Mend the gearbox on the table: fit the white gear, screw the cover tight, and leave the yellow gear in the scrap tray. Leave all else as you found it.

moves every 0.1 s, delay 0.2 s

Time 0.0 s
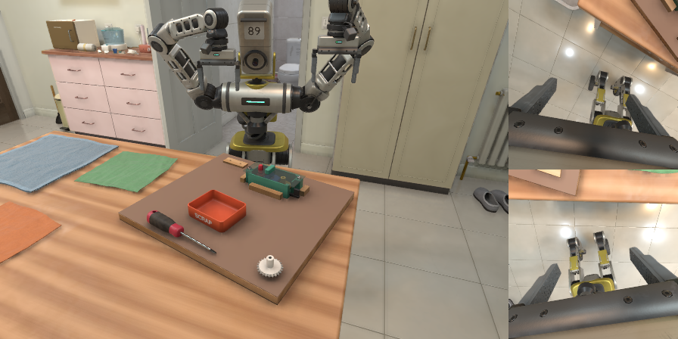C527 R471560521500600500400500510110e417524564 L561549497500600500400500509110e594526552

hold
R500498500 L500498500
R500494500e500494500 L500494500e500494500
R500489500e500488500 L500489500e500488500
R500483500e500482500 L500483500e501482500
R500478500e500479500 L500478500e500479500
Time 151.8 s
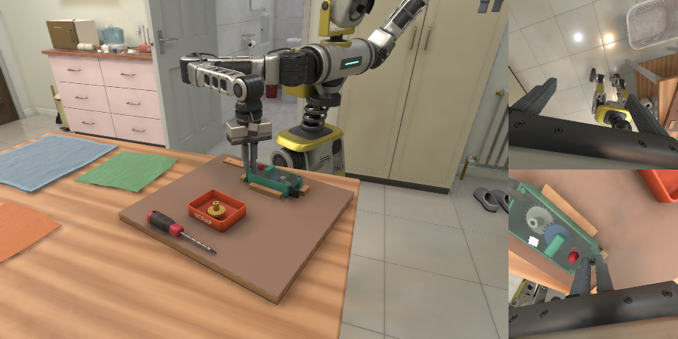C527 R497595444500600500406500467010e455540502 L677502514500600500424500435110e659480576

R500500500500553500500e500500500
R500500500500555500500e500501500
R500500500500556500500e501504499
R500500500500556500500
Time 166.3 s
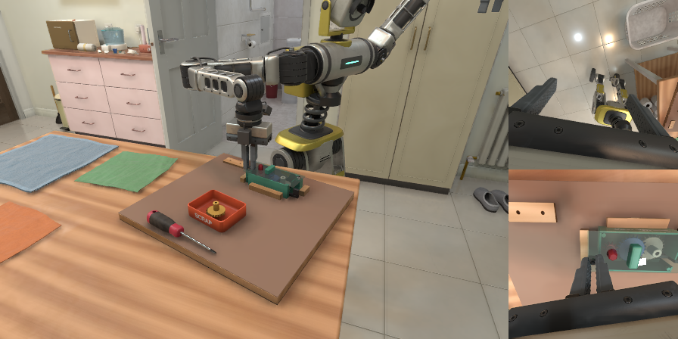C527 R497595443500600500590500456009e455543502 L677502514500600500424500435110e659479576

R500500500500556500500e500502500
R500500500500556500500e500505501
R500500500500556500500
R500500500500544500500
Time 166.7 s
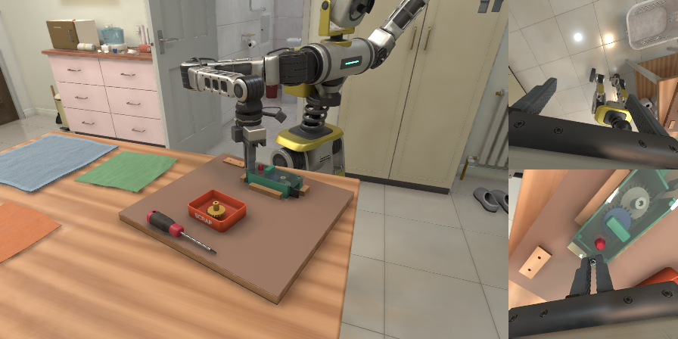C527 R497595443500600500519500402009e455545502 L677502514500600500424500435110e659479576

R500500500500522500500
hold
hold
R500500500500500500509
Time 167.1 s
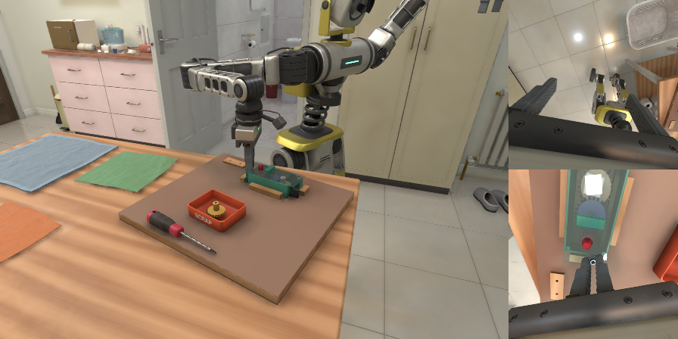C527 R497595443500600500480500402009e455544502 L677502514500600500424500435110e659479576

hold
hold
hold
R500500500500496500500e500502500
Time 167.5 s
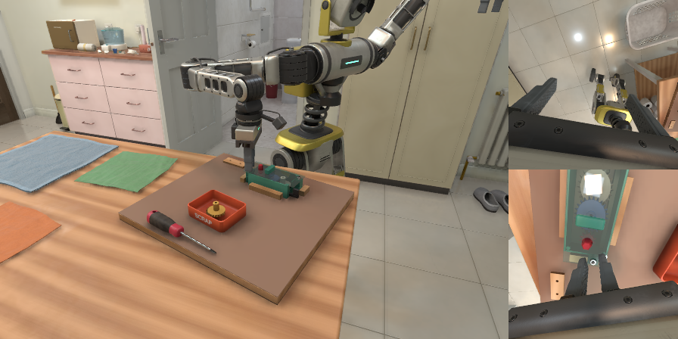C527 R497595443500600500480500402018e455544502 L677502514500600500424500435110e659479576

R500500500500477500500e500502500
R500500500500456500500
R500500500500446500500e500498500
R500500500500445500500
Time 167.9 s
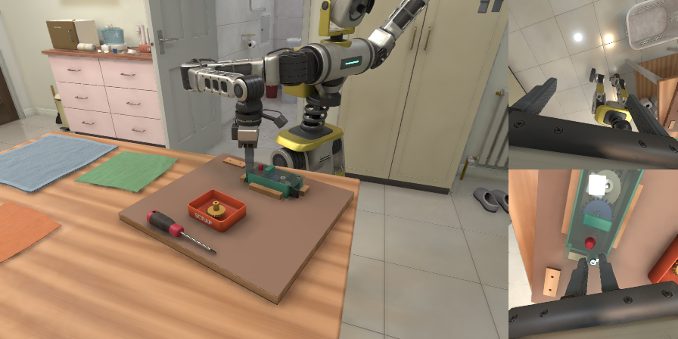C527 R497595443500600500512500401018e455544502 L677502514500600500424500435110e659479576

R500500500500445500500e500499500
R500500500500444500500
R500500500500444500500e500499500
R500500500500444500500
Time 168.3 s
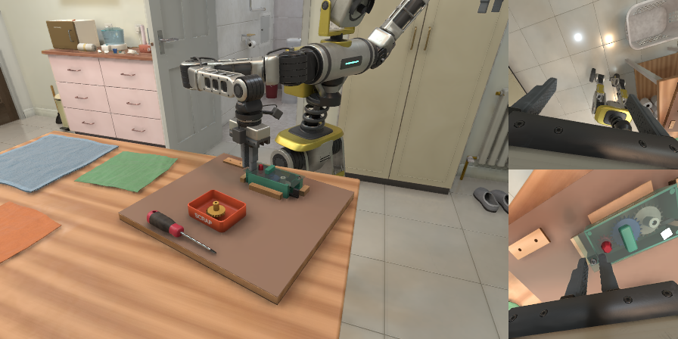C527 R497595444500600500574500433018e455543502 L677502514500600500424500435110e659479576

R500500500500444500500e500501501
R500500500500444500500
R500500500500444500500e500499500
R500501500500444500500
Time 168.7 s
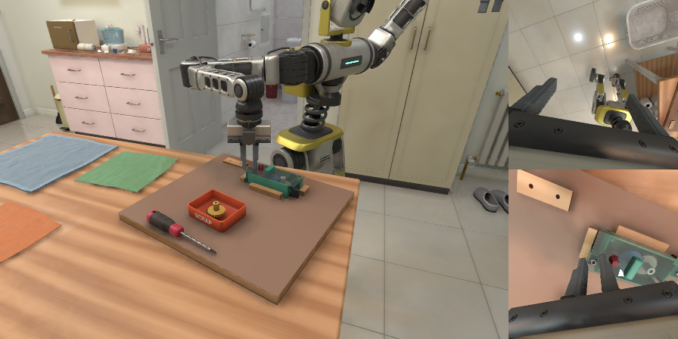C527 R497595443500600500598500519018e455542502 L677502514500600500424500435110e659479576

R500500500500444500500e500499500
R500500500500445500500
R500500500500445500500e500501501
R500500500500444500500
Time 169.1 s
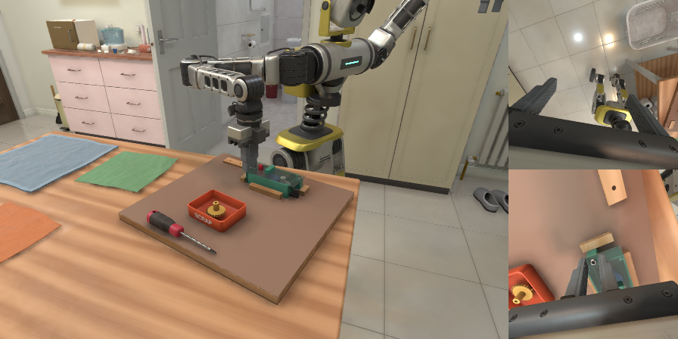C527 R497595443500600500561500579018e455542502 L677502514500600500424500435110e659479576

R500500500500444500500e500499500
R500501500500444500500
R500500500500444500500e500499500
R500500500500444500500e501500498
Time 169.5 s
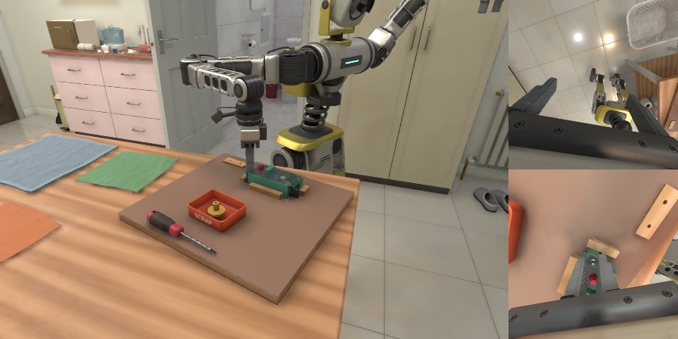C527 R497595443500600500484500599018e455541502 L677502514500600500424500435110e659479576

R500500500500444500500
R500500500500444500500e501499498
R500500500500445500500
R500500500500448500500e500501500
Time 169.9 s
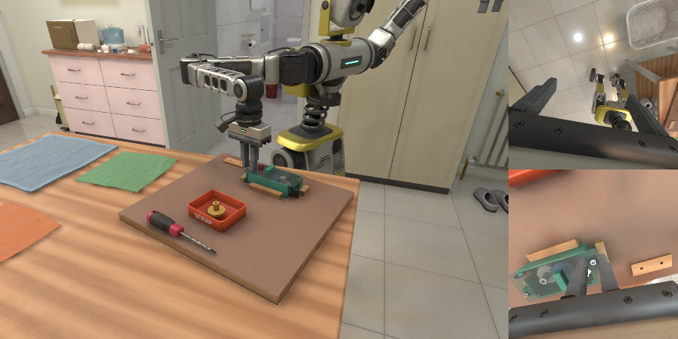C527 R497595443500600500412500547018e455540502 L677502514500600500424500435110e659479576

R500500500500467500500
R500500500500488500500
R500500500500498500500
hold
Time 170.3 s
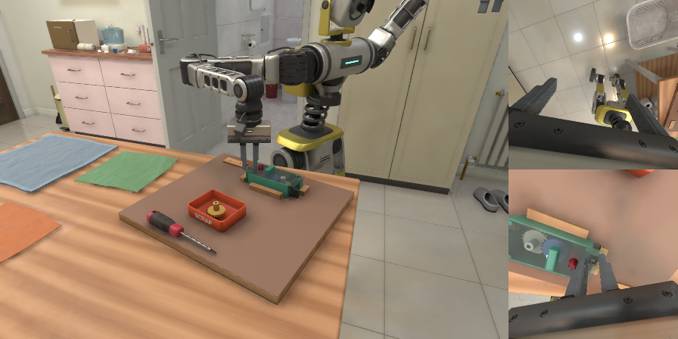C527 R497595443500600500400500499018e455541502 L677502514500600500424500435110e659479576

hold
hold
R500500500500500500482
hold
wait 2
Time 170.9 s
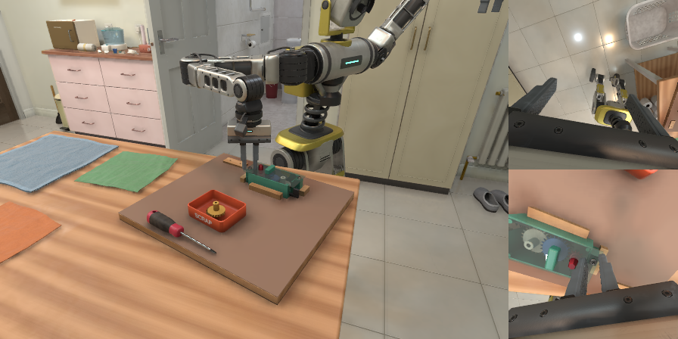C527 R497595443500600500400500499010e455541502 L677502514500600500424500435110e659479576

R500500500500511500500
R500501500500532500500
R500501500500549500500e500501500
R500501500500555500500
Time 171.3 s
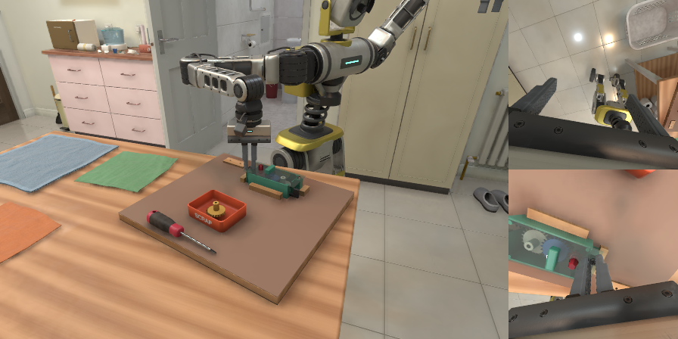C527 R497595443500600500400500505009e455540502 L677502514500600500424500435110e659479576

R500501500500556500500e500505501
R500501500500557500500
R500501500500557500500e500503500
R500501500500557500500
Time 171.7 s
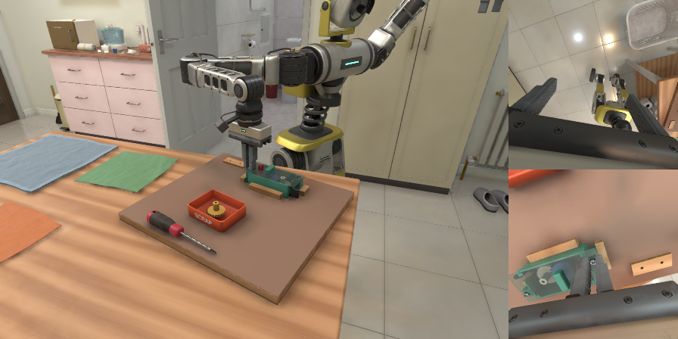C527 R497595443500600500431500572009e455541502 L677502514500600500424500435110e659479576

R500501500500557500500e500502500
R500501500500556500500
R499501500500557500500e500502501
R499501500500557500500e500503501
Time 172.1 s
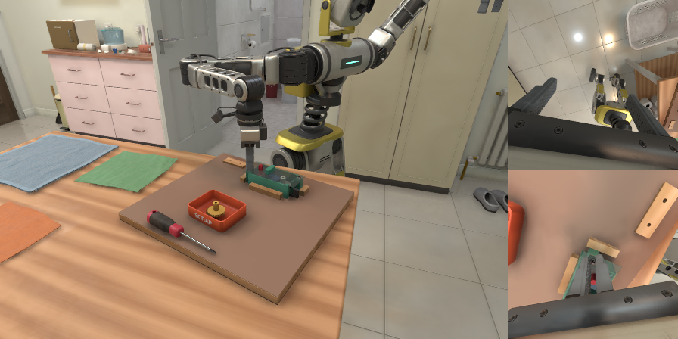C527 R497595443500600500516500599009e455541502 L677502514500600500424500435110e659479576

R500501500500557500500e500505501
R500501500500557500500
R500501500500557500500e500501500
R500501500500557500500
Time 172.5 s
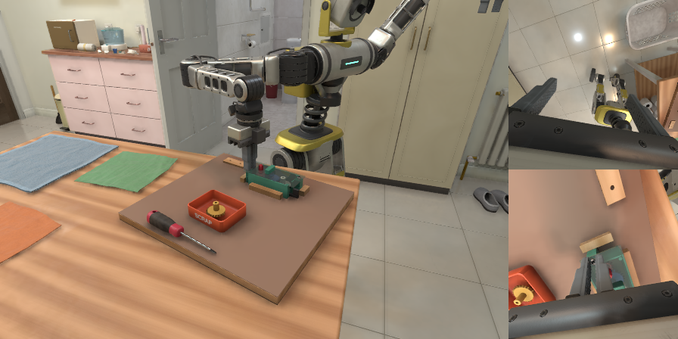C527 R497595443500600500577500563009e455542502 L677502514500600500424500435110e659479576

R500501500500558500500e500505501
R500501500500557500500
R500501500500557500500e500502500
R500501500500557500500e500503500
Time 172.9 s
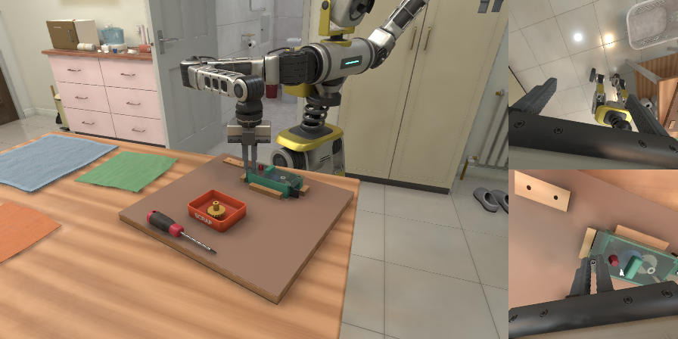C527 R497595444500600500599500485010e455543502 L677502514500600500424500435110e659479576

R500501500500557500500
R500501500500557500500e500504501
R500501500500557500500
R500501500500557500500e500502500
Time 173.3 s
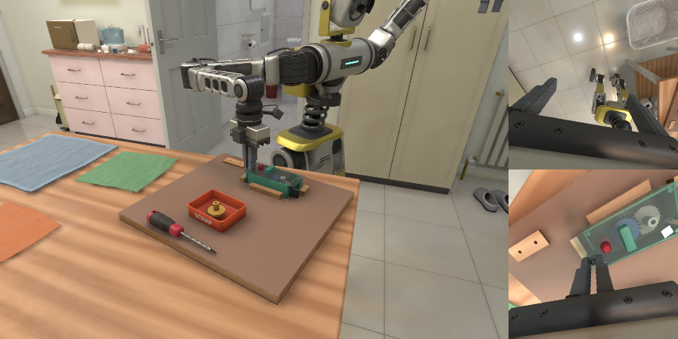C527 R497595443500600500556500417009e455544502 L677502514500600500424500435110e659479576

R500501500500547500500
R500501500500525500500
R500501500500508500500
hold
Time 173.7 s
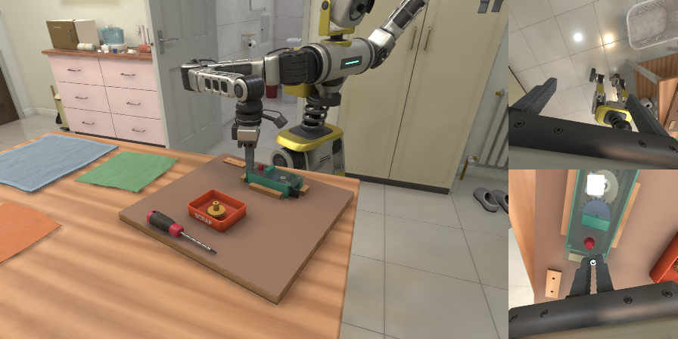C527 R497595443500600500479500402009e455545502 L677502514500600500424500435110e659479576

hold
R500501500501500500512
hold
R500502501500500500500
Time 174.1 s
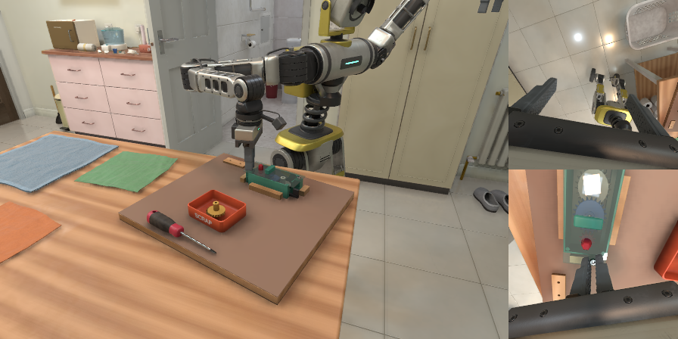C527 R497595443500600500476500403009e455545502 L677502514500600500424500435110e659479576

hold
hold
hold
R500491500e500503499
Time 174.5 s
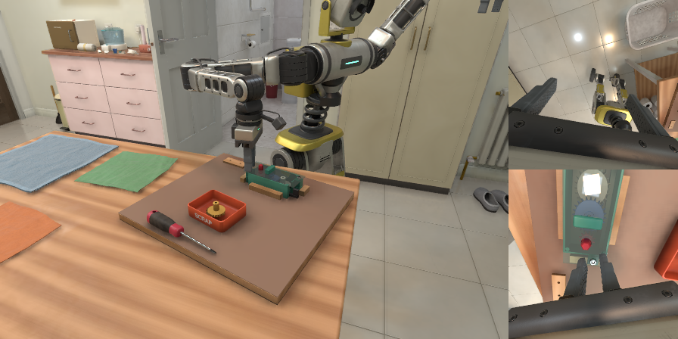C527 R497595443500600500475500403021e455545502 L677502514500600500424500435110e659479576

R499482500e500500498
R495477500e500491500
R491476500e499484504
R484473500e500483507
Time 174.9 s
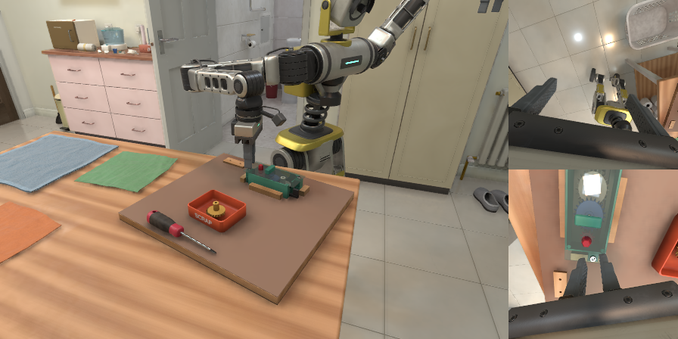C527 R497590443500600500475500403021e455544502 L677502514500600500424500435110e659479576

R479472500e500481511 Le500501500
R479474500e501485510
R482478499
R489488500
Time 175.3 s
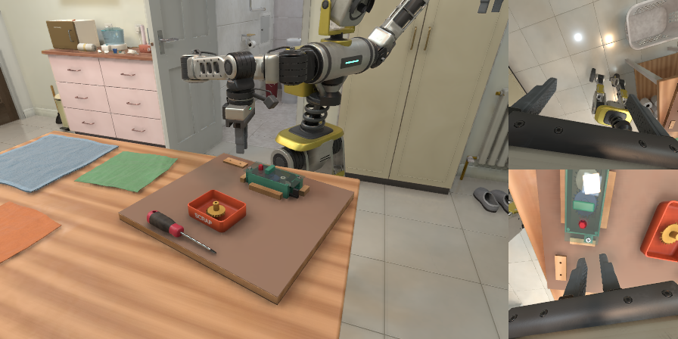C527 R491580443500600500476500403021e455538505 L677502514500600500424500435110e659479576

hold
R500500500
hold
hold
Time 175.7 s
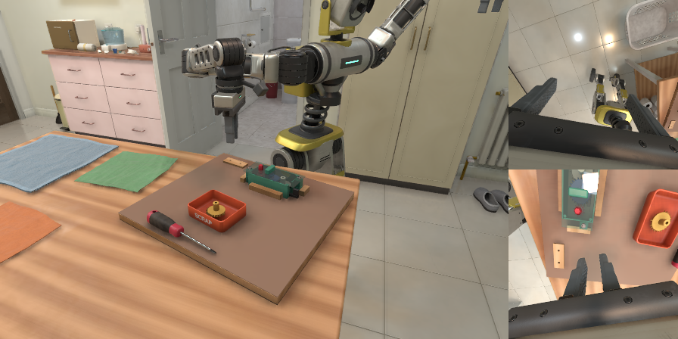C527 R486574443500600500476500403021e455536507 L677502514500600500424500435110e659479576

hold
hold
hold
hold
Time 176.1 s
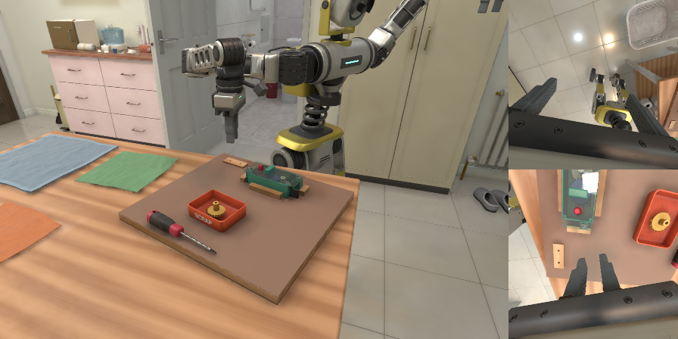C527 R486574443500600500476500403021e455536506 L677502514500600500424500435110e659479576

hold
hold
hold
hold
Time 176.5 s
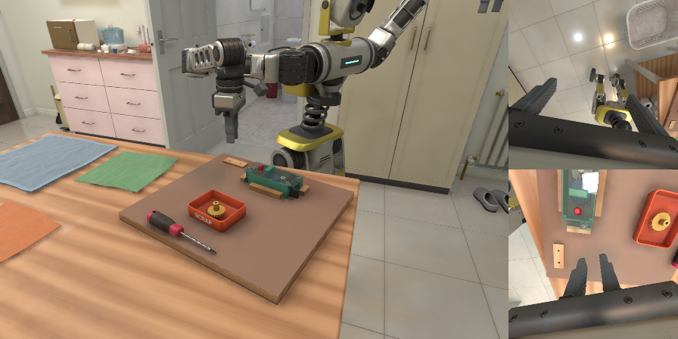C527 R486574443500600500476500403021e455536506 L677502514500600500424500435110e659479576

done
